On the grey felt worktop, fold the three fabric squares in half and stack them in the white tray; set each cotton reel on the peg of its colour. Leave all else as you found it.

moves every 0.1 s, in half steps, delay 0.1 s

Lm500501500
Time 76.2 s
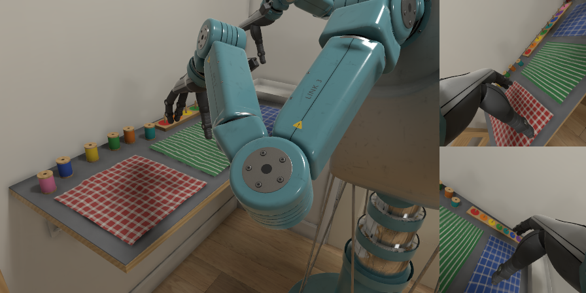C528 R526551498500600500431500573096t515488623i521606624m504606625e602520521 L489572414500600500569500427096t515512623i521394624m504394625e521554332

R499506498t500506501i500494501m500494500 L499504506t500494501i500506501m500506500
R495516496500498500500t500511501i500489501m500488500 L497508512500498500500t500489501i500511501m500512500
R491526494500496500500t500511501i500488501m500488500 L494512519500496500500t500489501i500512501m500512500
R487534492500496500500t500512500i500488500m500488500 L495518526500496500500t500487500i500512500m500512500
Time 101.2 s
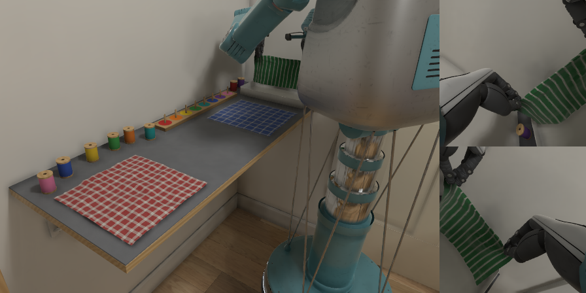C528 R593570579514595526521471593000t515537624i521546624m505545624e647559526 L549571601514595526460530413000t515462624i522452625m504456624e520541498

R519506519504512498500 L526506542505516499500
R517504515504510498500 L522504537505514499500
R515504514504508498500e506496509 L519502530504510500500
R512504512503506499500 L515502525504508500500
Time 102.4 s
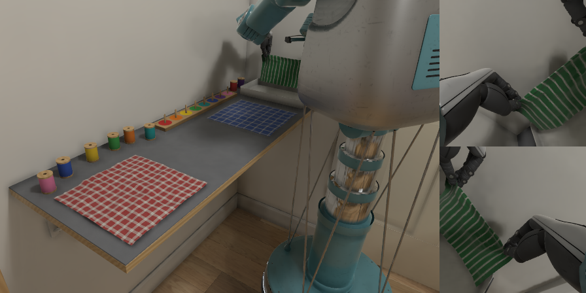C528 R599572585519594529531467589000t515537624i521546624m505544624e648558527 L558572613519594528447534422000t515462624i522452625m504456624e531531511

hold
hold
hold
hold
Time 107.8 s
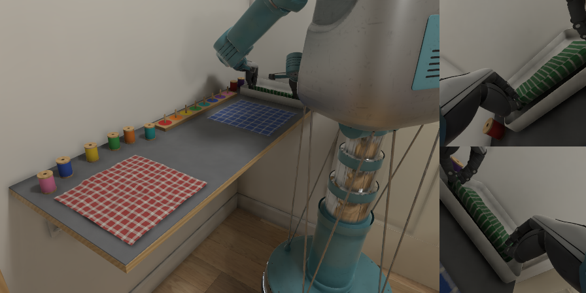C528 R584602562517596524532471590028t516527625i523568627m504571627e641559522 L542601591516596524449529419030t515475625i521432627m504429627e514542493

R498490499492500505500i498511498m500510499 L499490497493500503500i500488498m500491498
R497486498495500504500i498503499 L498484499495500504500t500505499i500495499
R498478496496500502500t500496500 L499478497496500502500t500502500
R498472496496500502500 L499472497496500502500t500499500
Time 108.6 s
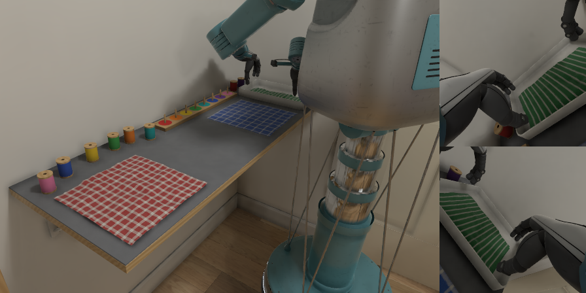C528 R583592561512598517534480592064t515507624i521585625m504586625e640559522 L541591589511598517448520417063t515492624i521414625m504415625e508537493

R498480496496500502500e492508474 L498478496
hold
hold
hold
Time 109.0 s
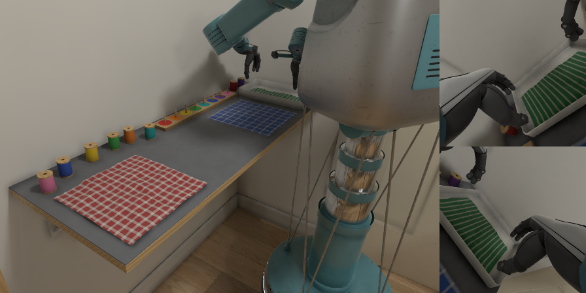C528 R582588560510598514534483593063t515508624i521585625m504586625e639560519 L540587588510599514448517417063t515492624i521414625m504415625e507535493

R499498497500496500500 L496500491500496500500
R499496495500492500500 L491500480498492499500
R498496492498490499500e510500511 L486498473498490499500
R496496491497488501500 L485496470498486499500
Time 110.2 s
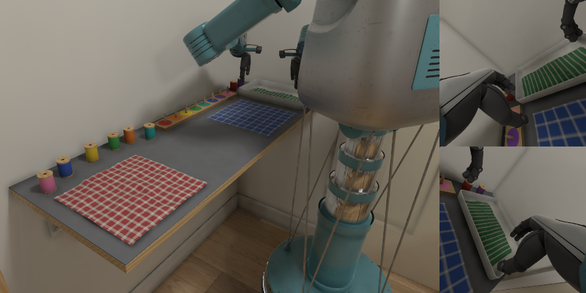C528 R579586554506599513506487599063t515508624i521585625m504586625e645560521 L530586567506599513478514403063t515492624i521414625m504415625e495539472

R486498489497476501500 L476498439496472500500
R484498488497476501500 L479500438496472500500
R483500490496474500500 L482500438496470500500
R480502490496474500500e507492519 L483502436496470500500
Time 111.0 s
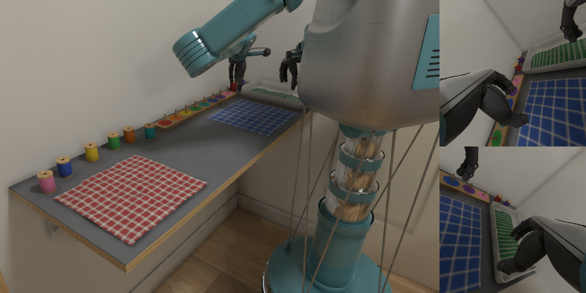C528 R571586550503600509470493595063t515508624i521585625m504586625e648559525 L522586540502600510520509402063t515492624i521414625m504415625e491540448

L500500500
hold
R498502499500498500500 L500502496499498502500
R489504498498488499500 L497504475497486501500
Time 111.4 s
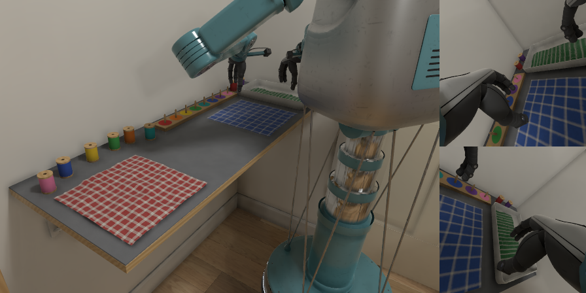C528 R571586550503600509469493595063t515508624i521585625m504586625e648559525 L522586540502600509521509403063t515492624i521414625m504415625e490540447

R481506496498478499500 L494508452497474498500
R475508494497474501500 L493510442497470498500
R474512496496474500500 L495510443496468500500
R475514499496474500500 L496512449495468501500
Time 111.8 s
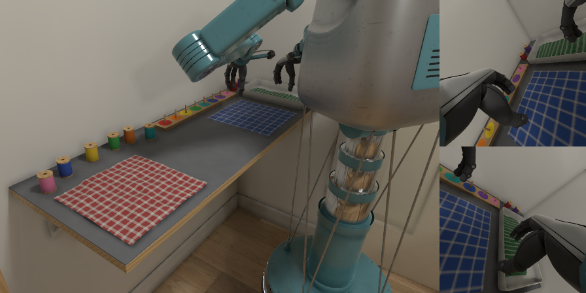C528 R566588549502600507452495587063t515508624i521585625m504586625e648558527 L520588528501600507542506409063t515492624i521414625m504415625e492540439

R475514499496474500500 L501514452496470500500
R475516499496474500500 L504516455496470500500
R474516501496474502500e500488519 L504518458497470501500
R476518502496476502500 L506520464497472501500
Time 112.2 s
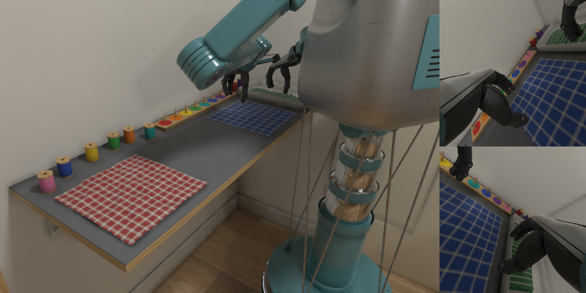C528 R560592548501600504435497576063t515508624i521585625m504586625e648556530 L521591518500600504562503421063t515492624i521414625m504415625e496544434

R477520503496476500500 L508520467496474500500
R476520504496478500500 L510520471496476500500
R478518505497480501500 L511520474496476500500e523520497
R481520505497480501500 L511522478496476500500
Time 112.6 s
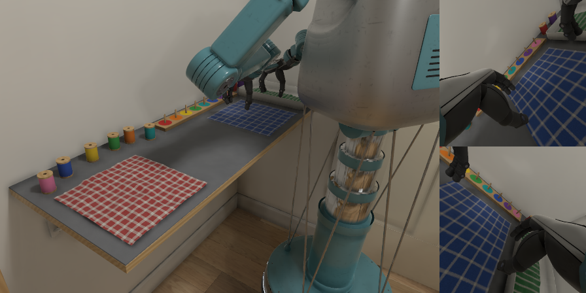C528 R555596549501600501424500565063t515508624i521585625m504586625e647554533 L523595511500600502576501435063t515492624i521414625m504415625e501548432

R482520503497482501500 L511522481497480501500
R486520503497486501500 L508520486497484501500
R492518502499490502500 L505518491498490499500
R496516500 L503518495
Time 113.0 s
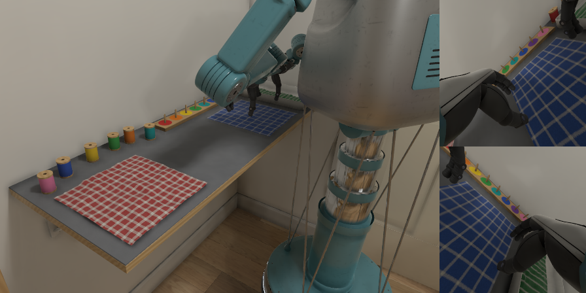C528 R552600550500600500417500556063t515508624i521585625m504586625e646553534 L524600508500600500583500444063t515492624i521414625m504415625e506552432

R498516499 L499516497500498500500
R498514499500500500500 L498514499
R500516500 L500514500
R500518500 L502518501
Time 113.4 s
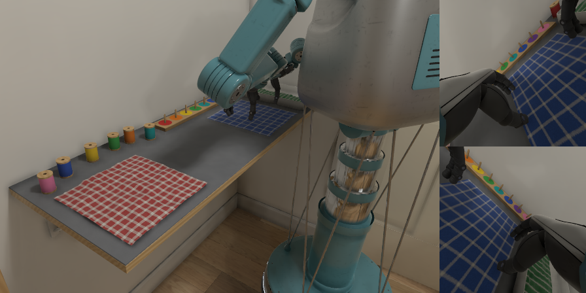C528 R552603550500600500417500555063t515508624i521585625m504586625e645553533 L524603508500600500584500445063t515492624i521414625m504415625e507553431

R501522498 L500522500
R501522498 L500522500
R500518500 L500518500
R499514502 L500514500
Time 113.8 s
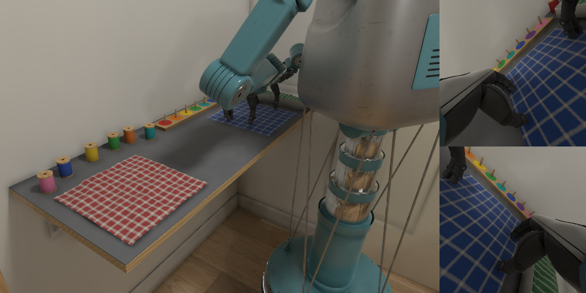C528 R552608549500600500417500555063t515508624i521585625m504586625e645554532 L524607508500600500584500445063t515492624i521414625m504415625e508553431

R500510500 L500510500
L500506500
R500502500
hold
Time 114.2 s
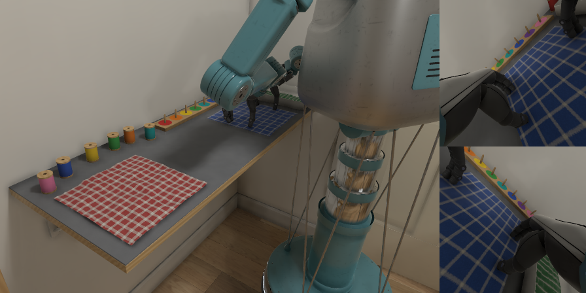C528 R552609550500600500417500555063t515508624i521585625m504585625e645555531 L524609508500600500584500445063t515492624i521414625m504415625e508554431

hold
R500504500t500503500i500497500m501497500 L500502500t500496500i500504500m500503500
R501506498t500505500i500494500m500495500 Lt500494500i500506500m500505500
Rt500505500 L500502500
Rt500505500i500495500m500495500 Lt500495500i500505500m500505500
Rt500505500i500495500 Lt500496500i500505500m500505500
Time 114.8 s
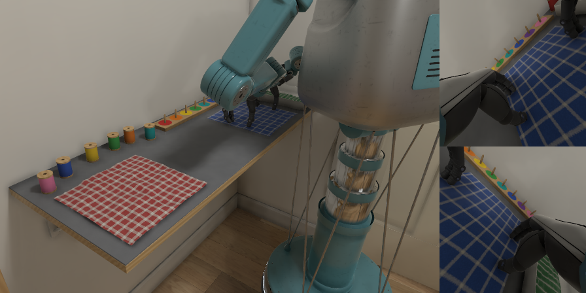C528 R552609550500600500417500555057t515510624i521580625m504584625e645555531 L524609508500600500584500445054t515487624i521420625m504417625e508554431

Ri500495500m501495500 Lt500496500
Rt501505500i501495500 Lt500496500i500505500m500505500
Ri501496500m500495500 Lt500496500i500504500m500505500
Rt501505500i500496500m500495500 Lt500496500i500504500
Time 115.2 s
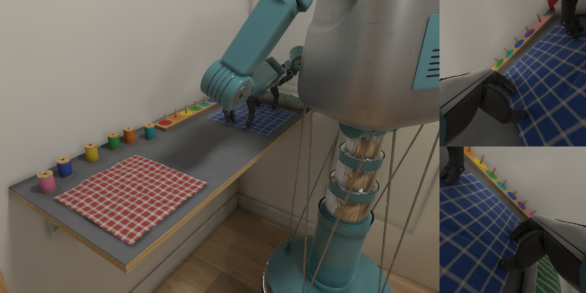C528 R552609550500600500417500555050t515513624i521574625m504582625e645555531 L524609508500600500584500445044t515483624i521426625m504421625e508554431

Ri500496500m500495500 Lt500496500i500504500m500505500
Rt500505500i500496500m500495500 Lt500496500i500504500m500505500
Rt500505500i500496500m500495500 Lt500496500i500504500m500505500
Rt500505500i500496500m500495500 Lt500496500i500504500m500505500
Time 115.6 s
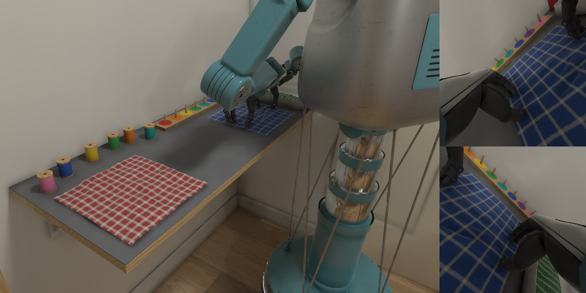C528 R552609549500600500417500555045t515515624i521570625m504580625e645555531 L524609508500600500584500445038t515480624i521429625m504425625e508554431

Rt500505500i500496500m500495500 Lt500496500i500504500m500505500
R502506501t500505500i500495500m500495500 Lt500496500i500504500m500505500
Rt500506500i500495500m500495500 Lt500495500i500504500m500505500
Ri500495500m500494500 Lt500495500i500504500m500505500
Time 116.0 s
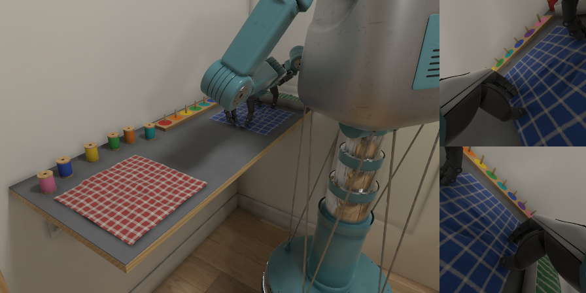C528 R552609549500600500417500555040t515516625i521566625m504577626e645555531 L524609508500600500584500445031t515477625i521433625m504429625e508554431

Rt500506500i500495500 Lt500494500i500505500m500505500
Rt500507500i500495500m500494500 Lt500494500i500505500m500505500
Rt500507500i500495500m500494500 Lt500493500i500506500m500505500
Rt501502500i500495500m500494500 Lt500492499i500507499m500506499
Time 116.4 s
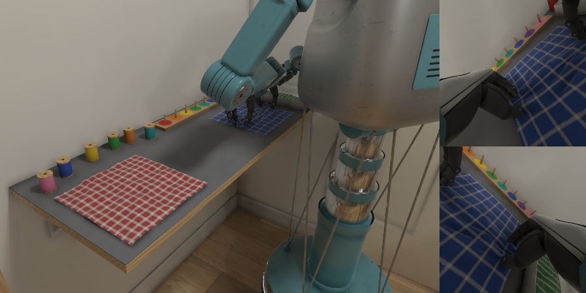C528 R552609549500600500417500555033t515519625i521560626m504573626e645555531 L525609508500600500584500445024t515475625i521436626m504435626e508554431

Rt501502499i500494500m500494499 Lt500497499i500503499m500506500
Ri500494500m500494499 Lm500505500
Ri500493499m500494499 Lm500505500
Ri500493499m500495500 Lm500505500
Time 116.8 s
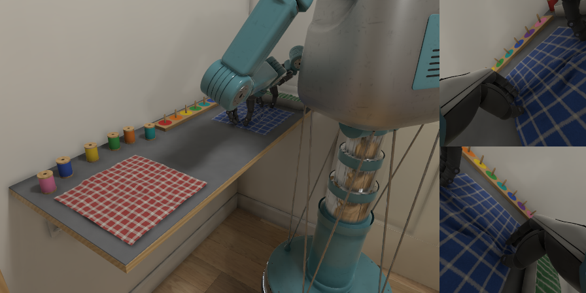C528 R551609550500600500417500555024t515521624i521555626m504565625e645555531 L525609508500600500584500445019t515474625i521438625m504442626e508554431

Ri500498499m500496500 Lm500506500
Ri499498499m500496500 Lm500506500
Rm500495500 Lt501490498i500504499m501503498
Rm500495500 Lt502476493i499513496m501507496
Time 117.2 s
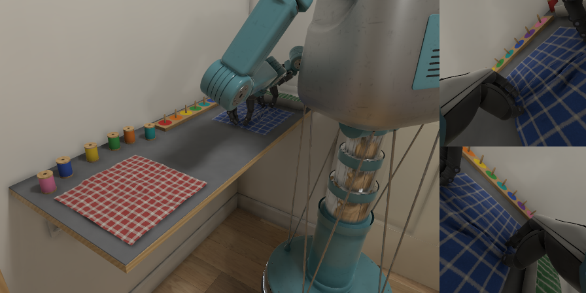C528 R552609550500600500417500555018t515522624i521549625m504561625e645555531 L524609508500600500584500445017t515474625i521439625m503445626e508554431

Rm500495500 Lt504465486i499521491m501511493
Rt500509499i500496499m500498499 Lt504469485i499521490m501511494
Rt502523495i499487494m501494497
Rt503536488i498479489m501490495
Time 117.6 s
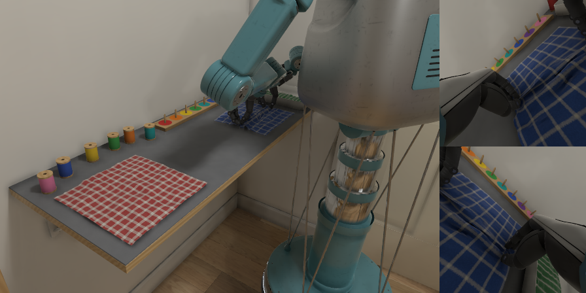C528 R552609549500600500417500555010t515526624i520544623m504557624e645555531 L525609508500600500584500445000t514457621i518446623m505454621e508554431

Rt504536485i497480488m501489495 Lt505476487i502519491m500505498
Rt504529487m500491496
Rt506527488 Lt505475487i502520491m500506498
Rm500495499
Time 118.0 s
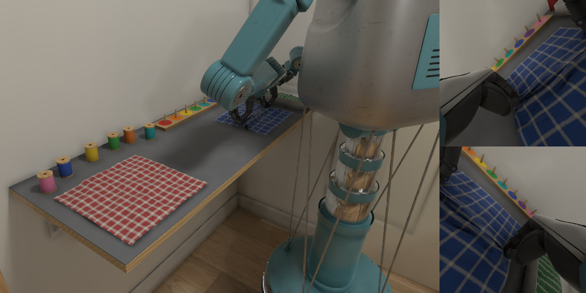C528 R552610550500600500417500555000t512539621i521542622m504548620e645555531 L524609508500600500584500445000t516453619i521448623m506455621e508554431

Rt503493504i501505502m500508505 Lt503480490m499505498
Rt504499503m500502504 Li498519491
Rt504501503m500500503 Lt502479489i498520490m499505498
Lt503479489i498521490m500505498
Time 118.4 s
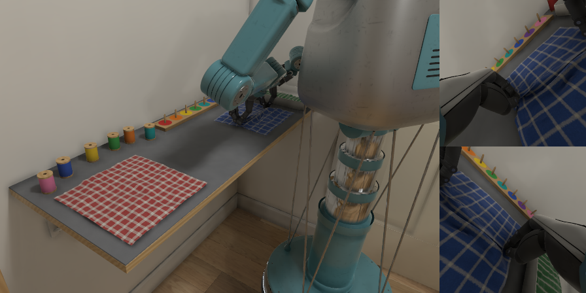C528 R552609550500600500417500555000t512538623i521546624m504551624e645555531 L524609508500600500584500445000t516452619i522447624m505457621e508554431

Rt503504501m500496501 Li497521489m500506497
Rt503506500 Lt503479488m500505498
Rt504500500i500508501m500507500 Lt503481491i497520491m500502499
Rt504492500i500515502m500513501 Lt501500501i499502499m499486505
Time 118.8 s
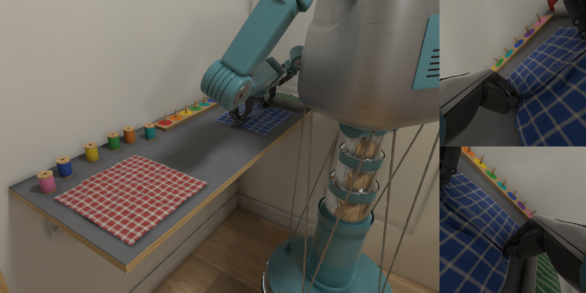C528 R552609550500600500417500555000t513540625i522548625m504548626e645555531 L524609508500600500584500445000t516451620i522447624m505460620e508554431

Rt504484498i500516501m500520499 Lt499532506i500476503m497463507
Rt504475499i499521500m500528498 Lt500547505i500461501m497451506
Rt503470497i499526499m501531496 Li500463501m500462502
Rt501468496i499533498m500523498 Lt500529499i499463496m502475499
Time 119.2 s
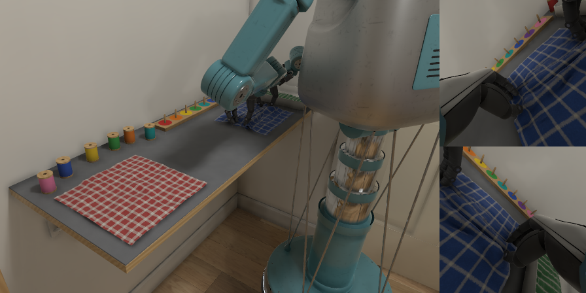C528 R552609549500600500417500555038t517519623i521567625m504577623e645555531 L525609508500600500584500445056t515489626i522417627m502419627e508554431

Rt501469495i499536496m500514501 Li498475494m503478497
Rt500482500i499534495m499510503 Lt500506499i498482494m503481497
Rt498495503i499527495 Li500501500m502484497
Rt498505504i500512499m500507502 Li501510503m500498500
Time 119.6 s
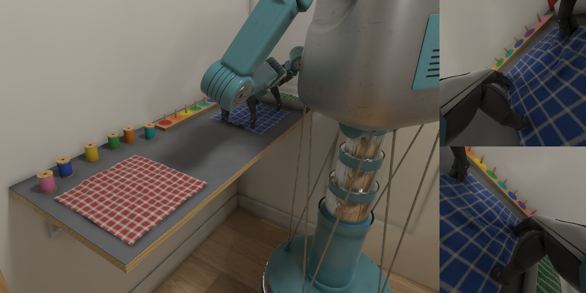C528 R552610549500600500417500555090t518491621i520603621m504590624e645555531 L524609508500600500584500445091t515501624i520393621m505399624e508554431

Rt498507503i501500502m500507502 Li501511504m499506502
Rt499505501i501486505m500507501 Lt500497500i500509502m498505502
Ri501484505m500508501 Lt500491501i500509502m499505502
Rm500508500 Lt500501500i500501500m499504500
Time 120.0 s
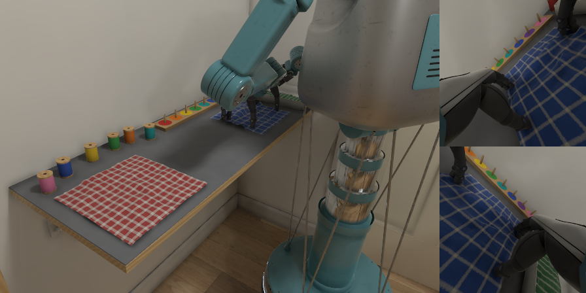C528 R552609549500600501417499555085t516498625i521604623m504591625e645555531 L524609508500600500584500445083t515500624i521405625m504400625e508554431

Rm500509501 Lt500502500m500506500
Rm500509500
Ri500499500m500509500 Lm500504501
hold
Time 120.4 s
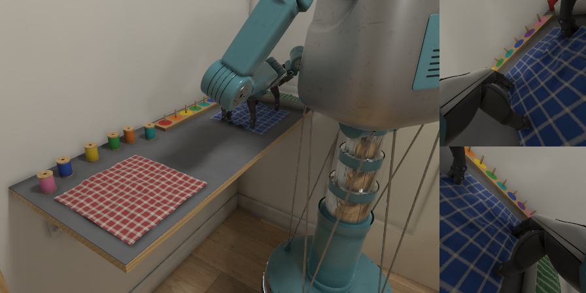C528 R552609549500600501417499555081t515499624i521596625m504595626e645555531 L524609508500600500584500445081t515500625i521405625m504405625e508554431

L500502500
Lm500503500
hold
hold
Rm499504500
hold
hold
Rm500503500
hold
Lm500502500
Rm500502501
hold
hold
hold
Rm499502500
hold
Rm499501500
hold
Rm500501500
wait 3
R502498501m500500501 L500494500
R500490500 L500486500
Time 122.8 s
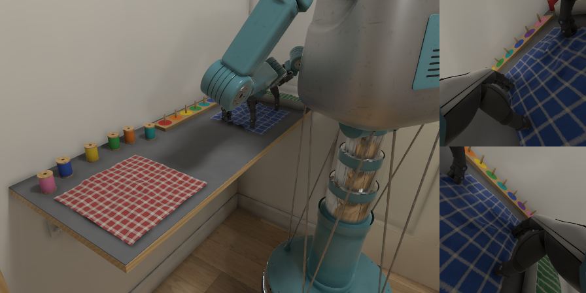C528 R552609549500600501417499555082t515499624i521595625m504596625e645555531 L524609508500600500584500445081t515501625i521405625m504405625e508554431

R494480499 L499480506m499500500
R488478497m500499500 L498480511m500498500
R491486499 L498486508
L498494503
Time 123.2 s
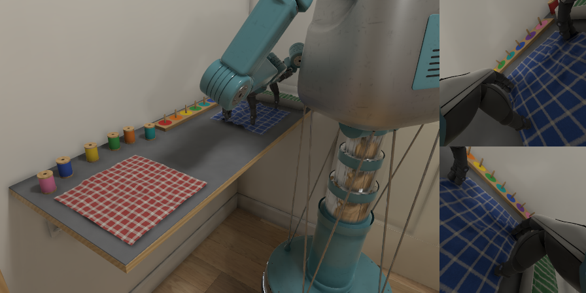C528 R551606549500600500417500555082t515499624i521595625m504596626e644554532 L524606509500600500584500445080t515501625i521405625m504406625e508554432

Le492498505
R500500500
hold
R496500502t500503500i500497500m500498499 L499500502t500498500i500504500m500503500
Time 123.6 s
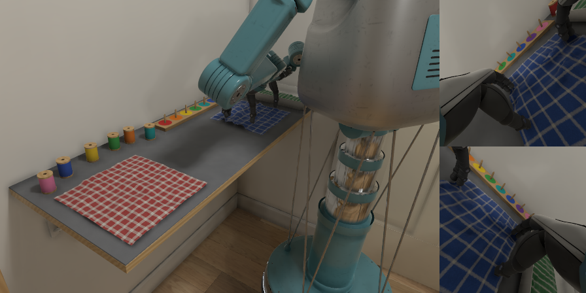C528 R550606549500600500417500555081t515499624i521595625m504595626e644554532 L524605509500600500584500445081t515501625i521405625m504405625e507553432

R485496510t500509500i500494500m500492499 L487496511t500493500i500506500m500508500
R473494518t500505500m500490500 L471494520t500491500i500506500m500506500
R462496524t500505500i500494500m500495500e461476511 L461496526t500496500i500506500m500505500
R460500527t500504500i500494500m500495500e457468516 L461502526t500497500i500505500m500504500
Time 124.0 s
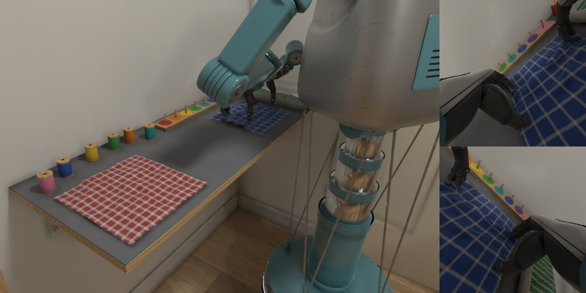C528 R547605551500600500417500555070t516505624i521590625m504589625e640553532 L521604511500600500584500445070t515495625i521410625m504411625e506553434

R468508523t500510500i500494500m500498500e463470515 L468508523t500498500i500503500m500502500
R476514516t500501500i500498500e471476513 L476514516t500485499i500510500m500505499
R488518509t500507500i500495500m500497500e481484507 L486516508t500498500i500501500m500502500
R495518504t500498500i500501500m500499500e491490504 L495518504t500490499i500508500m500505500
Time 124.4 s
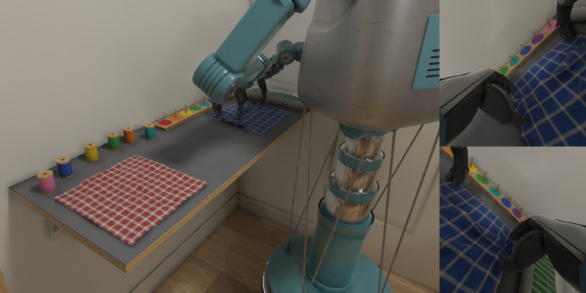C528 R540606556501600500417501555058t516511624i521584625m504585625e632546535 L514606516500600500584500445060t515490625i521416625m504414625e503551436

R500516500e496494502 L499516502t500506500i500496500m500499501
R500512500m500501500e496496502 L500512500m500499500
R500506500e498498503 L500506500
Rt500499500
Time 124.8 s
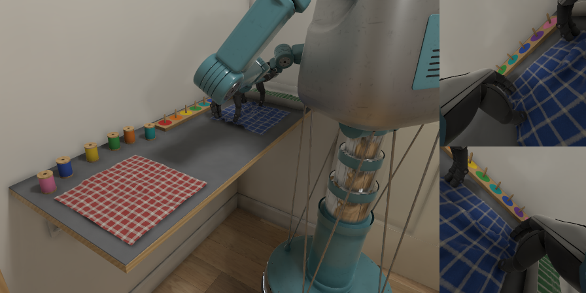C528 R539609557500600500417500555059t515510624i521584625m504583625e631545536 L513609517500600500584500445056t515488624i521417625m504416625e504552436

Rm500502501
hold
Rt500496500i500502500m500505501 Lt500503500i500498500m500497500
R499506502t500490499i500508500m500512500 L497502501t500508500i500492500m500490500
R496506502t500482499i500513500m500520500e493492503 L495502504t500513500i500487500m500482500
R495506504t500476497i500515500m500529499e490488505 L492502505t500517499i500482499m500475499
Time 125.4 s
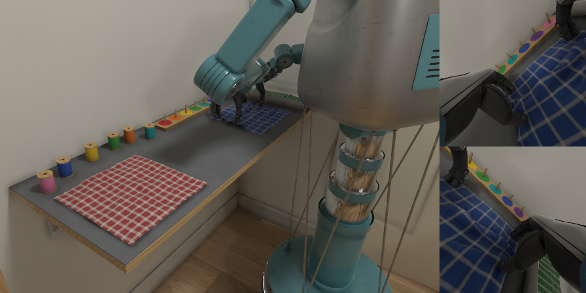C528 R539609557500600500417500555062t515508624i521587625m504584625e630544536 L513609517500600500584500445064t515493624i521414625m504414625e504552436

R494506506t500483498i500511500m500530498e490488505 L492502505t500514499i500488500m500475498
R494506506t500494500i500506500m500527497e490490505 L492502505t500508499m500481498
R495506504t500501501i500503499m500518496e489490503 L492502505i500498500m500495500
R495504504m500502499e489488503 L492500505m500507501
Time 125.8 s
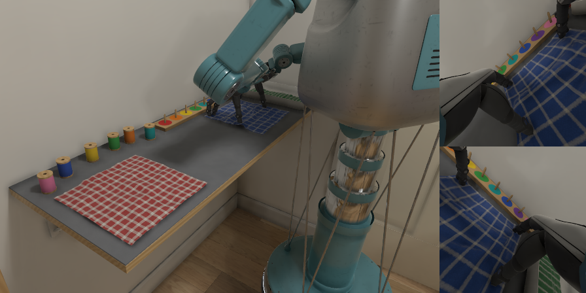C528 R538610558500600500417499555096t515486622i521602625m504614624e629542538 L512610517500600500584500445096t515511623i521397625m504386624e504552437

R495504504t500502501i501504499m500489503e487488502 L493500503m500510502
R495506504i501504498m500487503e488492500 L495502504m500508501
R495506504t500507502i501500500m500486503 L495502504
R495504504t500511503i500496501m500489501 L495502504m500503500
